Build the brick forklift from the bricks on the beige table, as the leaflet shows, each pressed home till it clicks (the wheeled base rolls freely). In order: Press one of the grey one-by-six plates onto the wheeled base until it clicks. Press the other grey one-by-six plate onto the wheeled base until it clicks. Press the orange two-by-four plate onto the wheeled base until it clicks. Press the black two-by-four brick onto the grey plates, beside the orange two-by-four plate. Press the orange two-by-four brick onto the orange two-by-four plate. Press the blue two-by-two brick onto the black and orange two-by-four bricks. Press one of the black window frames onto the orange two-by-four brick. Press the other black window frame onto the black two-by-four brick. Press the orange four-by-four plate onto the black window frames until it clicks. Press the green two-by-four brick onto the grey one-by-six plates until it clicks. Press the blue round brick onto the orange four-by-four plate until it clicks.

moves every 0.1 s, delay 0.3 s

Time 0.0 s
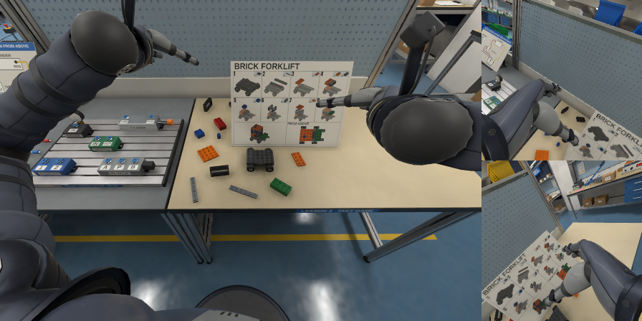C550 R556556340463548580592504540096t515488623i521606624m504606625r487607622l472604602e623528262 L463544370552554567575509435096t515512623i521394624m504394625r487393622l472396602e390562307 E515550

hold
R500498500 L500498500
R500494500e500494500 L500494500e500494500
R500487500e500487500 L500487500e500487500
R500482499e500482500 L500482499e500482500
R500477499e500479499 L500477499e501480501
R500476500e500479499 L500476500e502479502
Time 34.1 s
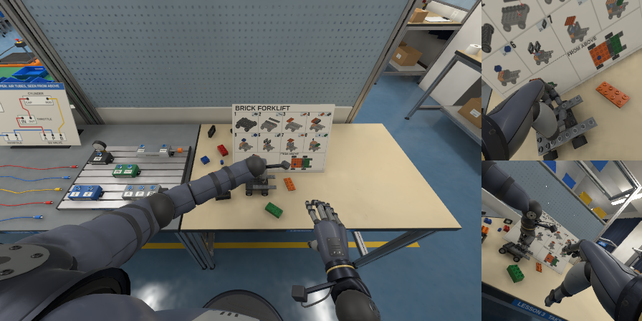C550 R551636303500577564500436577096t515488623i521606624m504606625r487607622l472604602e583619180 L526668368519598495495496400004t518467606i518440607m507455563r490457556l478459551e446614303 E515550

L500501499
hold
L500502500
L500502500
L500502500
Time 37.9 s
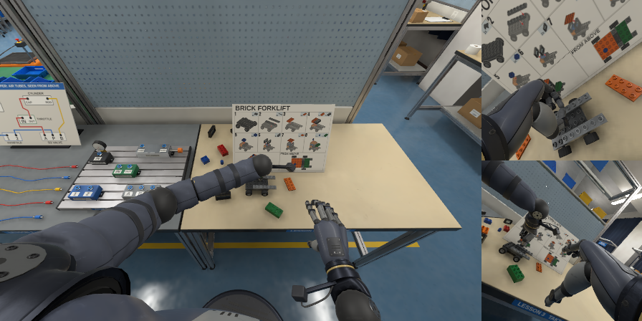C550 R551635303500577564500436577096t515488623i521606624m504606625r487607622l472604602e583619180 L521665368500600500495500400000t517462607i519449608m507456574r490460566l479461560e448612306 E515550

Lt501498498i501503498m500500499r500500499l500500499
L500502500t501498498m500500497r500500497l500500498
L499507500l500500497
L499509500m500500497r500500497
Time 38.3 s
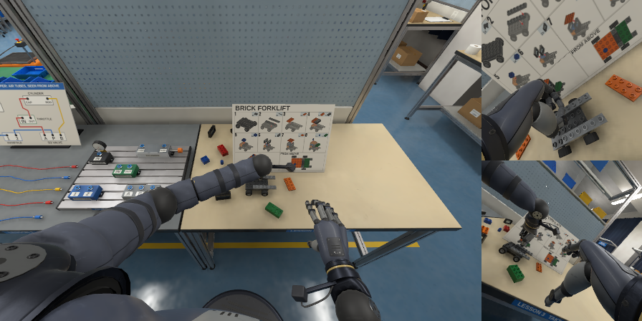C550 R551636303500577564500436577096t515488623i521606624m504606625r487607622l472604602e583619180 L521665368500600500495500400000t517460607i519448609m507456574r490460566l479461559e448612306 E515550

L500508500t500498499m500500497r500499498l500499498
L500508500t500495498i500505498
L499510500t502489494i502510494m500500498r500499498l500499499
L499510499t502483490i503515490m500500497r500499497l500499498
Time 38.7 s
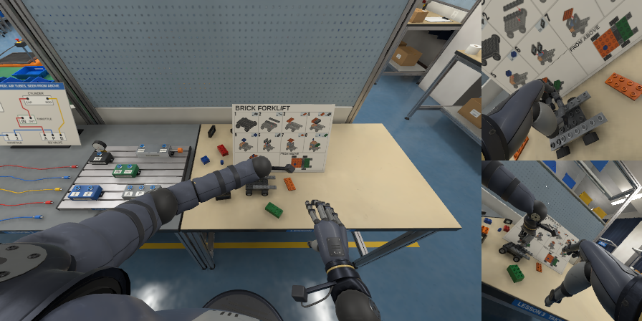C550 R551635304500577564500436577096t515488623i521606624m504606625r487607622l472604602e583619180 L521667368500600500495500400000t518460606i520449607m507456570r490460562l478460556e448612305 E515550

Lt503483490
L498508500m500500497r500499497l500499498
Lm500500497l500499498
Lm500499498r499499498
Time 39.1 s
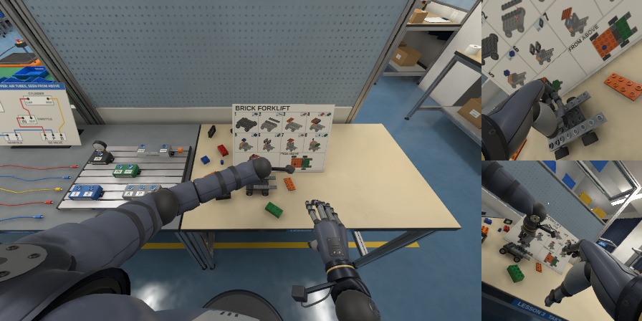C550 R551636304500577564500436577096t515488623i521606624m504606625r487607622l472604602e583619180 L522668369501600500495500400000t517460605i520450607m507456566r490458559l478459554e449612306 E515550

Lm500499498r499499498l500500498
hold
hold
L498499499
L498488499
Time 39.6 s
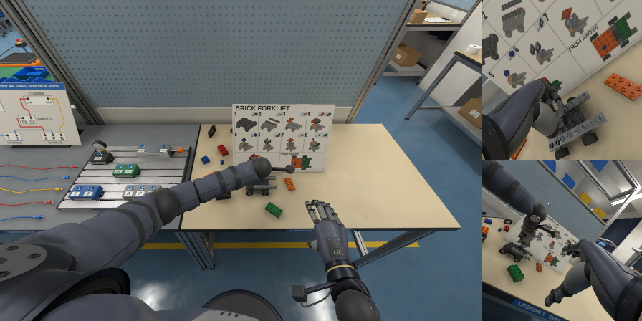C550 R551635304500577564500436577096t515488623i521606624m504606625r487607622l472604602e583619180 L522668369501600500495500400000t517460605i520450607m507455563r490457556l478458551e449612306 E515550

L499474500501500500500
L499465498502502500500
L497463494506507500500e482492506
L495464491509511499500
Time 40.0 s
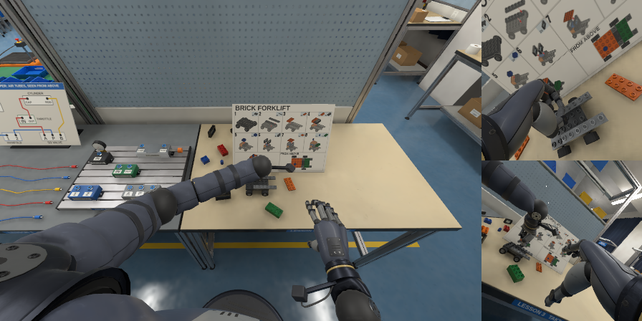C550 R551636303500577564500436577096t515488623i521606624m504606625r487607622l472604602e583619179 L521662368500600500496500400000t517459606i520450607m507455563r490457556l478458551e447612305 E515550

L492468487510513498500
L490471482511514498500
L488474478511514497500t503485491i503513491m500499499r500499499l500499499
L486479475511514496500t502491494i502508494m500499497r500499498l500499498
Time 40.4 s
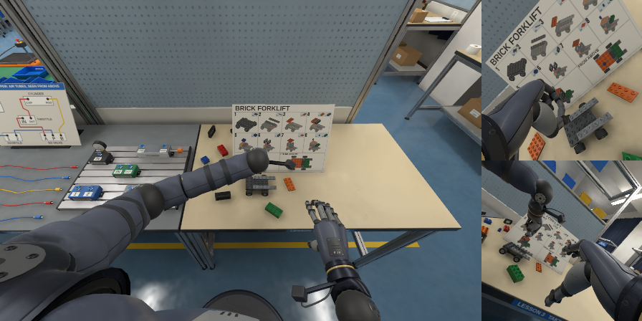C550 R551636303500577564500436577096t515488623i521606624m504606625r487607622l472604602e583619180 L519647365503599512481513403000t517459606i520450607m507455563r490457556l478458551e437609307 E515550

L484485472511514496500t501496497i501504497r500499498e456495486
L482490469511514496500t500500498i500500499m500500499e455493483
L481494468510514495500t500500499m500501503r500501502l501501502
L480497467510514494500m500501505r500502504l501502504
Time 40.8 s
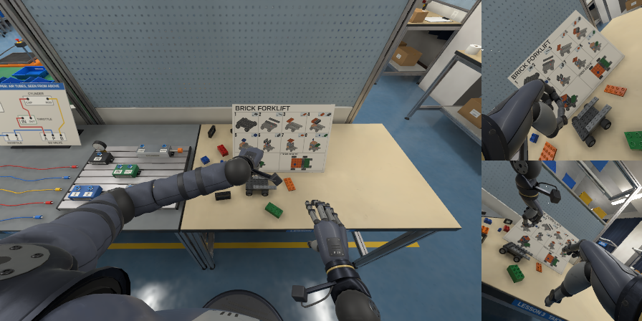C550 R551636303500577564500436577096t515488623i521606624m504606625r487607622l472604602e583619180 L513637354512595528462531413000t517460606i519450607m507454560r490456554l477457549e419608302 E515550

L480499466509514493500i501500500m500501505r500502504l501502504
L480501466509515493500m500501504r500501503l501501503
L480502467509514492500r500500502
L480503468508514492500t501496498i500504498m500500502r500500502l501500501e465483465
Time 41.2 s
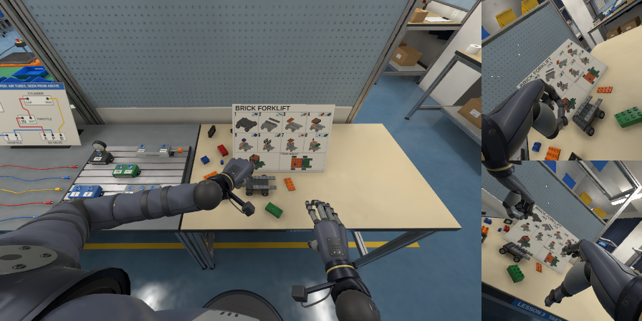C550 R551636303500577564500436577096t515488623i521606624m504606625r487607622l472604602e583619180 L504634338529587539447549430000t517461605i520448607m507456565r490458558l478459553e399604291 E515550

L482504470507512493500t502490494i502509494r500500501e472485468
L484504473505509494500t502488493i502510493m500499498r500499498l500499498
L487503478502505497500t501494497i502505497m500500497
L490502483t501499499i501501500r500499497
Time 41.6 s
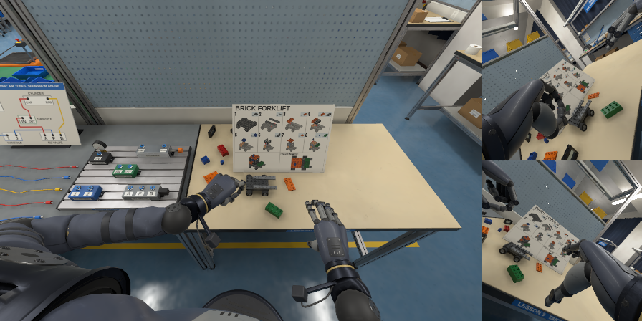C550 R551636303500577564500436577096t515488623i521606624m504606625r487607622l472604602e583619180 L497635325546578542442562448000t517460605i519450606m507456568r490458560l479460554e384597276 E515550

L495501491t500501500i499499501m500500497r500499498l500500498
Lm499500500r500501500l501500500
Li499500500m500500502r500501502l501501502
Lt501496498i501503498m500500504r500501503
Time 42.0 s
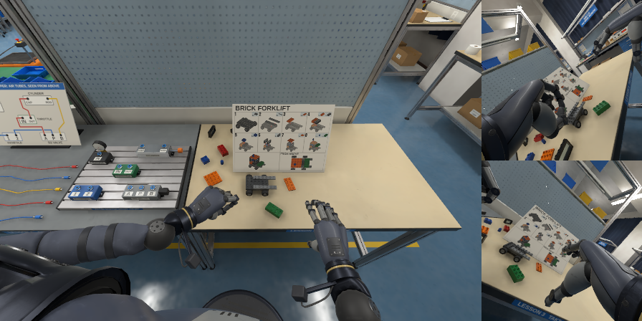C550 R551636304500577564500436577096t515488623i521606624m504606625r487607622l472604602e583619180 L493636318548577541441564450000t517461605i521449607m507456564r490457557l478459552e379594269 E515550

Lt501490494i502509494
Lt502485490i503513490m500500499r500500499
Lt502489493i503510493m500500497r500499497l500499498
Lt501494496i502506496
